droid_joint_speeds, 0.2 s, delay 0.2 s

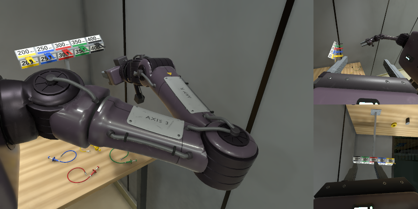R joints 105 128 -105 133 -28 3 -110, 447 -409 465, 89 21 -40, -29 95 -14, 50. L joints 60 64 -38 106 -54 55 -114, 456 114 613, -10 -98 -18, -99 10 3, 110. Torso joints 873. Base. Camera -333 -239 875, 76 -33 -57, -37 -93 5

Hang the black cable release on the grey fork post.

[-0.22, -0.87, -0.88, -0.17, 1.25, -1.16, 0.25, 0.55, 0.00, 0.00, -0.01, -0.01, 0.00, 0.00, -0.01, 0.00, 0.001, 0.000, 0.000, 0.00]
